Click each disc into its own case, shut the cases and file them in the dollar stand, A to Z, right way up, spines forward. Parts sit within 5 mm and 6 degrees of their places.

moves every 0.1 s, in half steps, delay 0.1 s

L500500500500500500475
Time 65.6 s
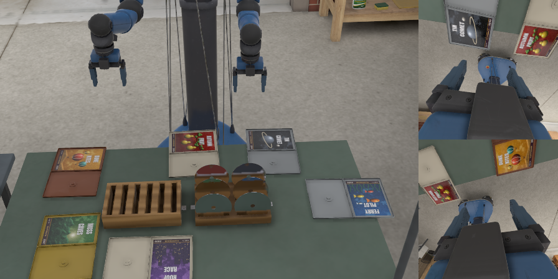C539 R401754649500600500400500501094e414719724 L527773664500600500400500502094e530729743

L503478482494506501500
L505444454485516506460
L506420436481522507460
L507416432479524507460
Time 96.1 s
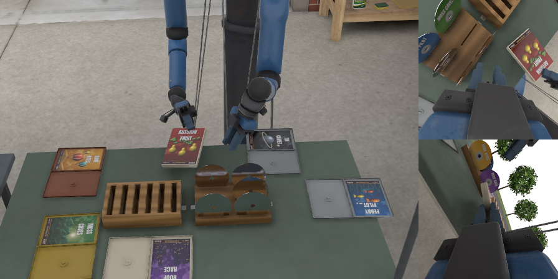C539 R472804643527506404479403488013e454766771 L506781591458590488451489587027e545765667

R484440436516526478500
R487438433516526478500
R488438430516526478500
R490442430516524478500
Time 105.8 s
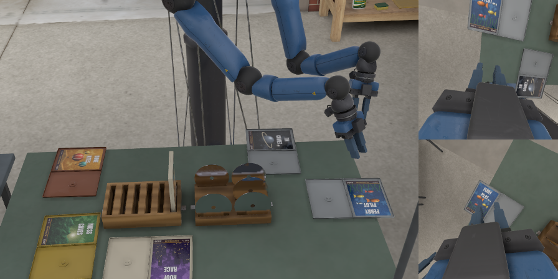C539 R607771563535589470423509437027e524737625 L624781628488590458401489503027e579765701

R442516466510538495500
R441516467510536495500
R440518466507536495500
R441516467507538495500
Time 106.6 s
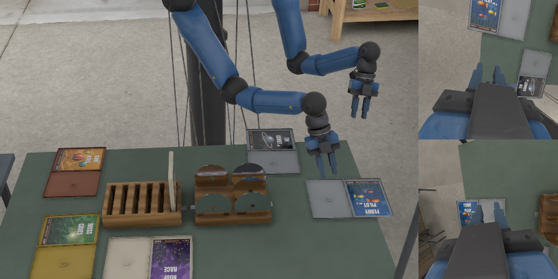C539 R581778548523590463403520490027e512746623 L624781628488590458401489503027e579765701

R437516472507536495497
R436516473507536495500
R437516474507538495497
R437516474505538494500
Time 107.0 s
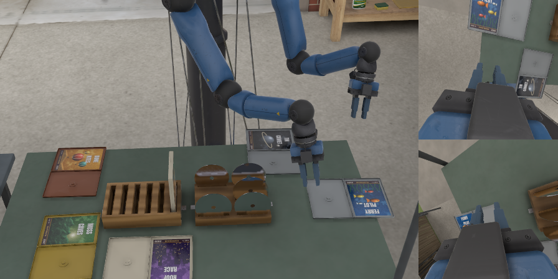C539 R567782542516591463405524519027e506748621 L624781628488590458401489503027e579765701

R434516475505538494500
R436516476507538495500
R436514476507538495500
R435516478505538494500
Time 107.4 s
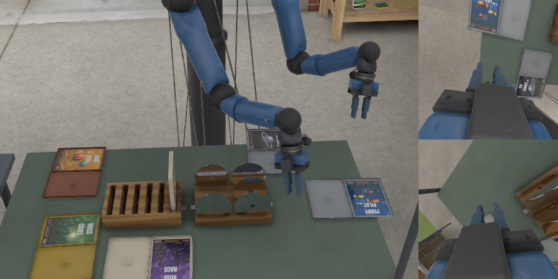C539 R553785537509593464416526547024e501750620 L624781628488590458401489503027e579765701

R435516480505538494500
R435514480505538494500
R435514480505536494500
R435514483507536495500
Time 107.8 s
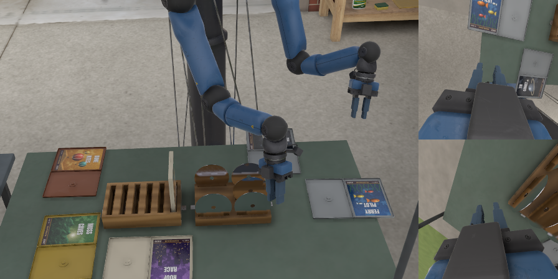C539 R539789532503594466434528570024e496751618 L624781628488590458401489503027e579765701

R434516485507538495500
R435514483504538495500
R435514486504538495500
R434514487505538494500
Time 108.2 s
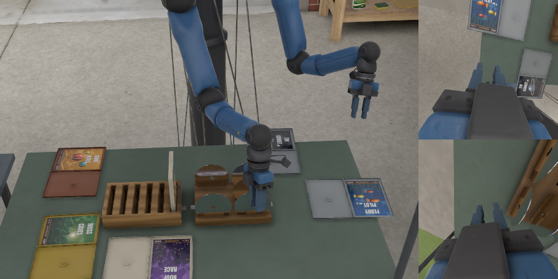C539 R525792528497595470458527587024e491752616 L624781628488590458401489503027e579765701

R433516489505538494500
R434514487504538495500
R435514489504538495500
R434514490505538494500
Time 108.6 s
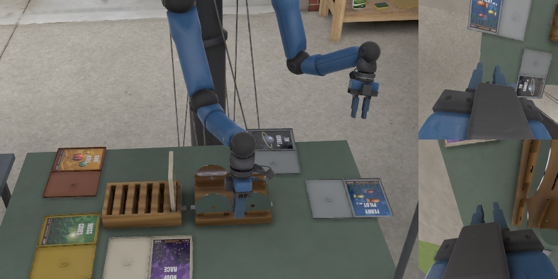C539 R510796526493597475487524596024e486752614 L624781628488590458401489503027e579765701

R433514492505538494500
R434512493504538495500
R434512493504538495500
R434512493502538494500
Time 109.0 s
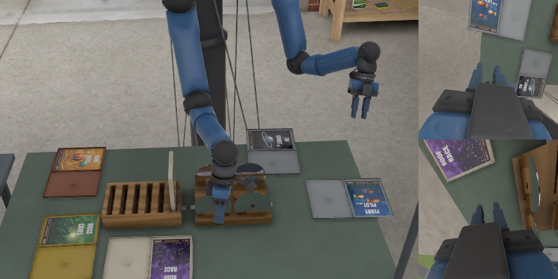C539 R495799524491598481516521597024e481752612 L624781628488590458401489503027e579765701

R436514494502536494500
R437514496504536495500
R437512496504538495500
R436512497504538495500
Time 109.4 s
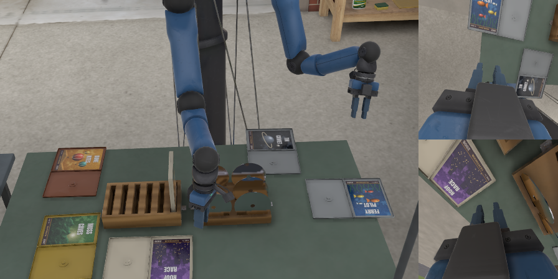C539 R481802523491599486544517588024e475751610 L624781628488590458401489503027e579765701

R438512499502538494500
R439512500502538494500
R439514500504538495500
R442514500504538495500
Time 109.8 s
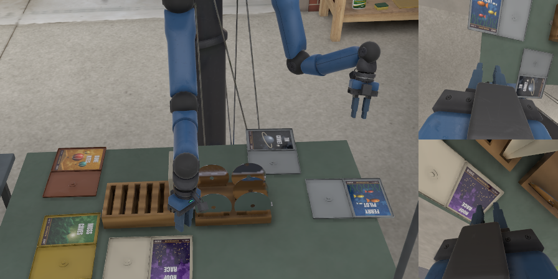C539 R468805522492599491568512572024e469750608 L624781628488590458401489503027e579765701

R445514500502538494500
R446516501501538496500
R446518504501538496500
R449518503502538494500
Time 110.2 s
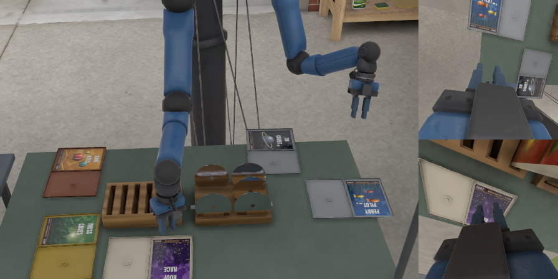C539 R455809522493600495587508549024e464748605 L624781628488590458401489503027e579765701

R455518503502538494500
R459522504502538494500
R464526505501538496500
R470526503501538496500
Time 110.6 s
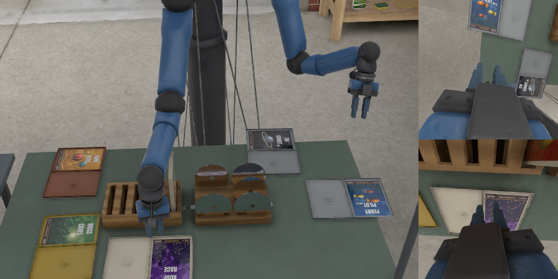C539 R445813523497600499597503522024e458746603 L624781628488590458401489503027e579765701

R478528504501536496500
R488518505501522496500
hold
hold
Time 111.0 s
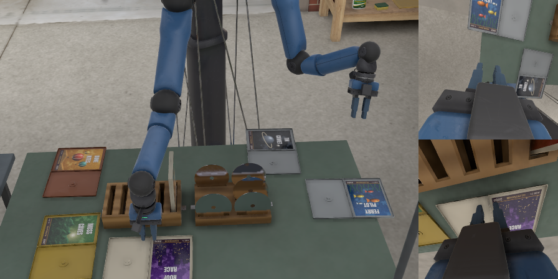C539 R441818524500600500600500501024e455744601 L624781628488590458401489503027e579765701

hold
R500500500
hold
R498506499
R494518498
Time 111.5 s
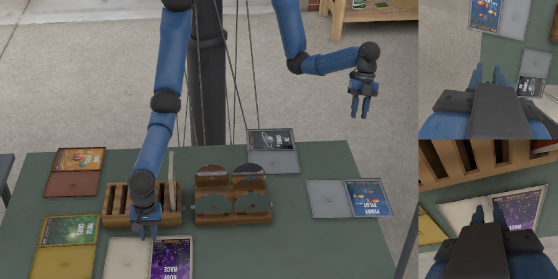C539 R441818524500600500600500502024e455743601 L624781628488590458401489503027e579765701

R493526499
R496528499
R498520499
R500508500499500502500
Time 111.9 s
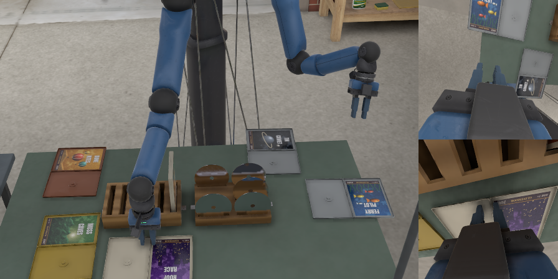C539 R440824523500600500600500502024e454741599 L624781628488590458401489503027e579765701

hold
hold
R500500500500500500476
R500500500
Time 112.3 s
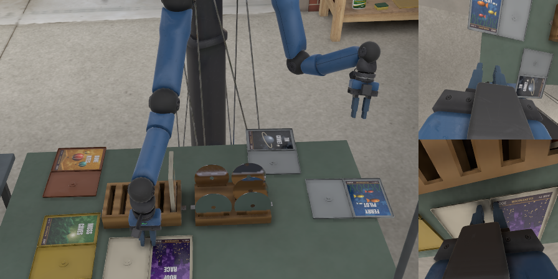C539 R440824523500600500600500502024e454741598 L624781628488590458401489503027e579765701

hold
hold
hold
hold
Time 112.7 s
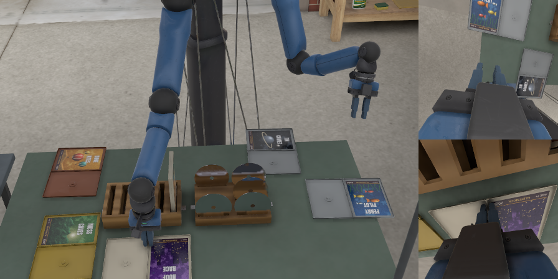C539 R440824523500600500600500502006e454741598 L624781628488590458401489503027e579765701

hold
hold
R501484498500496500500
R504456495500490500500
R512434489500482500500
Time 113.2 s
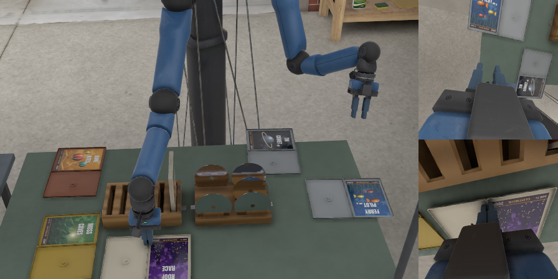C539 R441822523500600500600500504005e454741599 L624781628488590458401489503027e579765701

R524426481501472498500
R534426476501464498500
R542428473500462500500
R548432473500464500500
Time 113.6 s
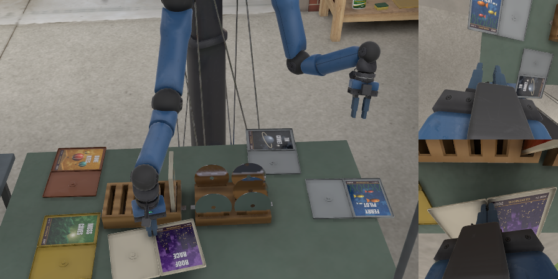C539 R446806519500600500596500526005e456741598 L624781628488590458401489503027e579765701

R549432474500464500500
R551432475500464500500
R552432479500464500500
R553432482500464500500
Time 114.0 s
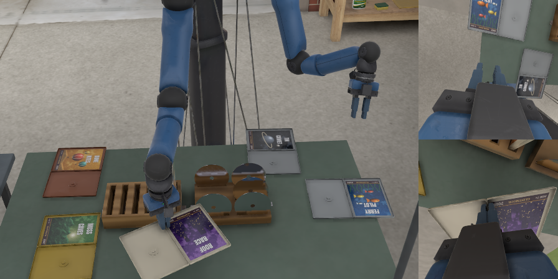C539 R457791513500600500585500552005e461736594 L624781628488590458401489503027e579765701

R554434484498462499500
R553436485498462499500
R553434488500464500500
R553434491500464500500
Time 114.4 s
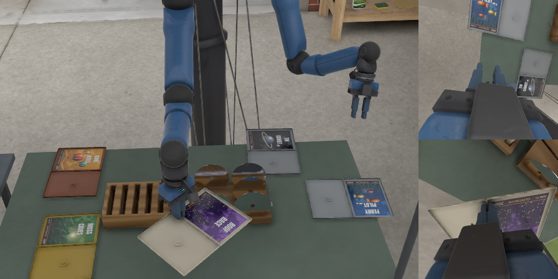C539 R469777510500600500567500574005e467731590 L624781628488590458401489503027e579765701

R553434491500464500500
R542450494500472500500
R521476497
hold
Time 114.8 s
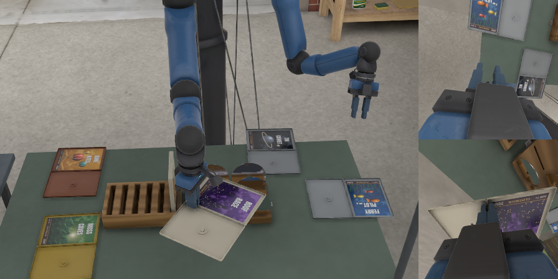C539 R479765508499600500548500588005e473725586 L624781628488590458401489503027e579765701

R497500500
hold
B499500498
B498499491
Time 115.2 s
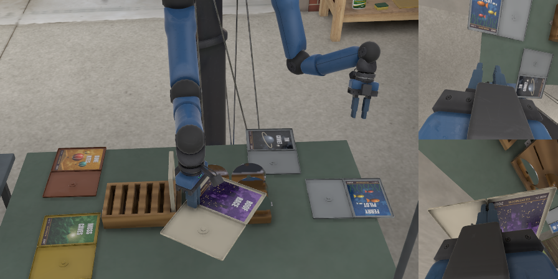C539 R479765508500600500548500588005e473725586 L623781628488590458401489503027e579765701

B497499482
R497498500500500497500 B495498473
B492497464
B490496455
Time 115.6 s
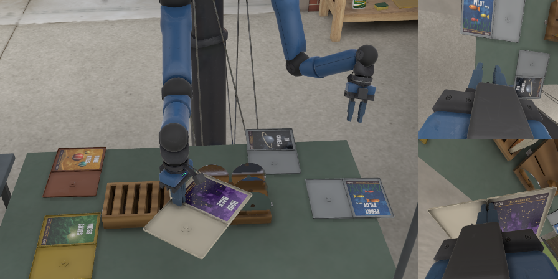C539 R465765511500600500554500584005e466725588 L617781622486590458401488509027e577765698

B489496447
B488496441
B487496435
B486496430
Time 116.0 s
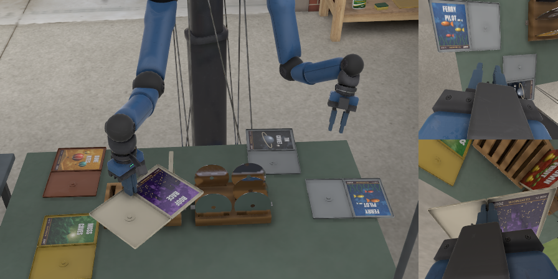C539 R428765523501600500567500574005e443724599 L596781607479590461404489526027e570765690

B485495426
B484495423
B483495421
B483495420
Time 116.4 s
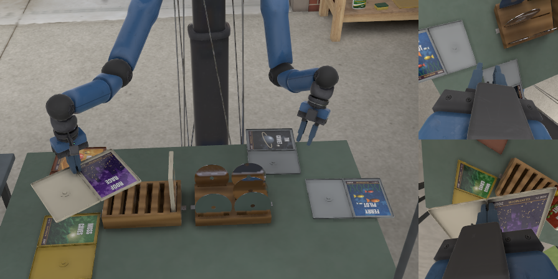C539 R383765550500600500582500557005e415724619 L565781593471590467413489547027e559765680

B484494420
R502498502 B484495422
B484495424
B485495428
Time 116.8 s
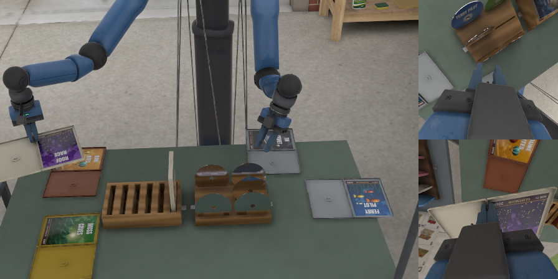C539 R342765589501600500594500535005e390724649 L530781587464590475427489567027e545765672

B487495434
B488496439
B489497446
B490497453
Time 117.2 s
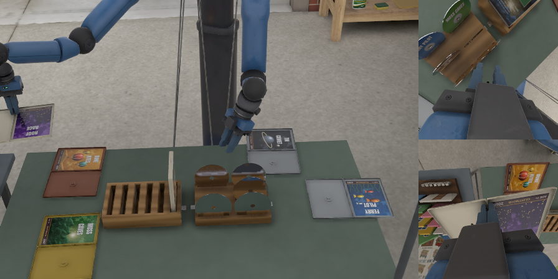C539 R317765627500600499599500516005e375725677 L500781588460590483441489580027e532765668

B492497461
B494498470
B496498480
B498499489
